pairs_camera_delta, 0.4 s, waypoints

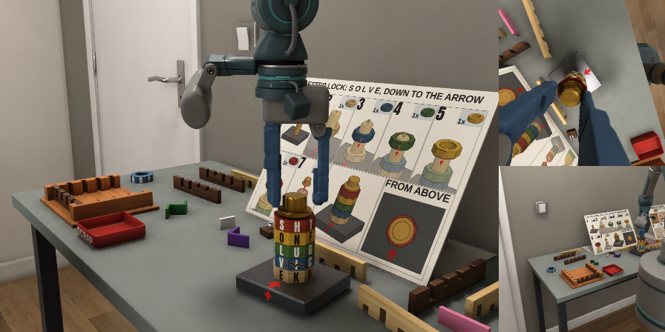R 42 41 694, 0 97 24, -99 -2 10, 42. Base. Camera 340, 0 -97 -24

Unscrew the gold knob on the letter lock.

position x=+8 y=-3 z=+13 rotation rx=-0.1 ry=+46.5 rz=+11.1 | base forward=+0 left=+0 turn_left=+0.0
